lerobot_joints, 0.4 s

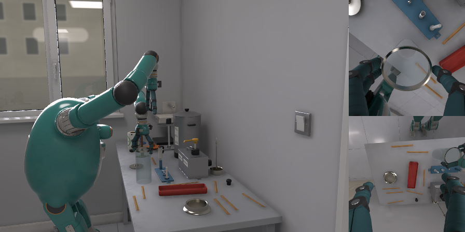R joints 112 73 -56 103 120 -115 -25, 381 -220 440, 0 0 -100, 0 100 0, 126, tips 0 -75 146, 12 74 147, -12 74 147. L joints 109 44 -87 115 -81 76 43, 361 26 185, 0 1 -100, 64 -76 0, 97, tips 0 57 146, 12 -56 147, -12 -56 147. Torso joints 472. Base. Camera 167 -1615 614, 22 96 -15, 97 -23 -2
{"right_j1.pos": 112.3, "right_j2.pos": 73.0, "right_j3.pos": -56.2, "right_j4.pos": 103.2, "right_j5.pos": 119.6, "right_j6.pos": -114.7, "right_j7.pos": -24.9, "right_grip.pos": 100, "right_thumb_x.pos": 0.0, "right_thumb_y.pos": -74.9, "right_thumb_z.pos": 145.6, "right_index_x.pos": 11.5, "right_index_y.pos": 73.6, "right_index_z.pos": 146.7, "right_middle_x.pos": -11.5, "right_middle_y.pos": 73.6, "right_middle_z.pos": 146.7, "left_j1.pos": 109.5, "left_j2.pos": 43.5, "left_j3.pos": -87.0, "left_j4.pos": 114.9, "left_j5.pos": -80.5, "left_j6.pos": 76.4, "left_j7.pos": 42.5, "left_grip.pos": 77, "left_thumb_x.pos": 0.0, "left_thumb_y.pos": 57.2, "left_thumb_z.pos": 145.7, "left_index_x.pos": 11.5, "left_index_y.pos": -56.4, "left_index_z.pos": 146.5, "left_middle_x.pos": -11.5, "left_middle_y.pos": -56.4, "left_middle_z.pos": 146.5, "t1.pos": 472.5, "forward.pos": 0.0, "left.pos": 0.0, "turn_left.pos": 0.0}

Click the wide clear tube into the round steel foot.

{"right_j1.pos": 112.3, "right_j2.pos": 73.0, "right_j3.pos": -56.2, "right_j4.pos": 103.2, "right_j5.pos": 119.6, "right_j6.pos": -114.7, "right_j7.pos": -24.9, "right_grip.pos": 100, "right_thumb_x.pos": 0.0, "right_thumb_y.pos": -74.9, "right_thumb_z.pos": 145.6, "right_index_x.pos": 11.5, "right_index_y.pos": 73.6, "right_index_z.pos": 146.8, "right_middle_x.pos": -11.5, "right_middle_y.pos": 73.6, "right_middle_z.pos": 146.8, "left_j1.pos": 107.7, "left_j2.pos": 42.7, "left_j3.pos": -88.3, "left_j4.pos": 115.0, "left_j5.pos": -83.2, "left_j6.pos": 75.0, "left_j7.pos": 43.3, "left_grip.pos": 68, "left_thumb_x.pos": 0.0, "left_thumb_y.pos": 53.4, "left_thumb_z.pos": 145.7, "left_index_x.pos": 11.5, "left_index_y.pos": -48.1, "left_index_z.pos": 146.5, "left_middle_x.pos": -11.5, "left_middle_y.pos": -48.1, "left_middle_z.pos": 146.5, "t1.pos": 472.6, "forward.pos": 0.0, "left.pos": 0.0, "turn_left.pos": 0.0}
